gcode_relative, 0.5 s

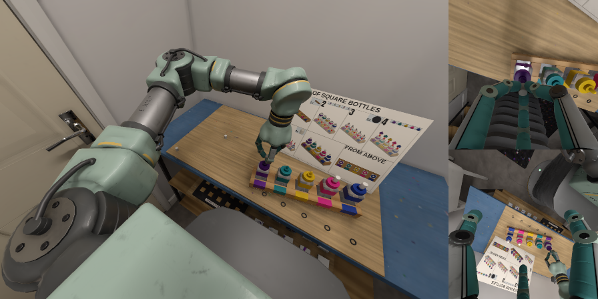R 269 -234 438, 0 0 -100, 0 100 0, 142, tips 0 -82 147, 71 41 147, -71 41 147. L 455 95 162, 0 0 -100, 78 -62 0, 8, tips 0 11 145, 10 -7 145, -12 -6 146. Base. Head 32 47. Camera 92 42 559, 57 37 -73, 54 -84 0

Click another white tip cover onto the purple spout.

T2 G91 G1 X0.3 Y0.0 Z-15.0 A0.0 B0.0 C0.0 S0.0
T2 M100 (index) 1.0 -0.2 0.0
